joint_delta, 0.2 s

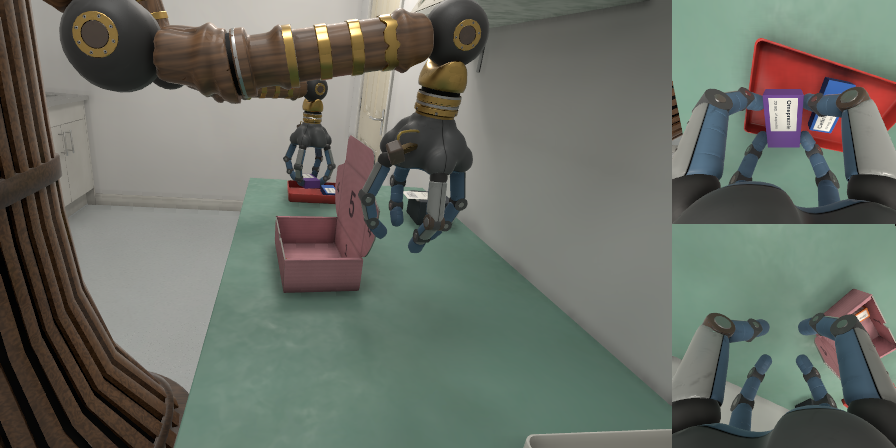R joints 20 23 -20 82 14 -105 -93, 689 -278 1043, -3 10 -99, -8 99 11, 64, tips 0 -42 179, 41 0 179, 0 41 179, -42 0 179. L joints 14 10 9 82 -2 -92 -141, 584 436 927, 0 0 -100, 47 88 0, 71, tips 0 46 178, 46 -2 178, 2 -45 178, -44 2 178. Torso joints 690. Base. Camera 483 -849 1266, 15 92 -36, 99 -12 9

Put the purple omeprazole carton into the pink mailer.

R500500500500500500500501t500500500i500500500m500500500r500500500 L481487500537501476593485t500494498i491505497m496509497r508494497 B500500500
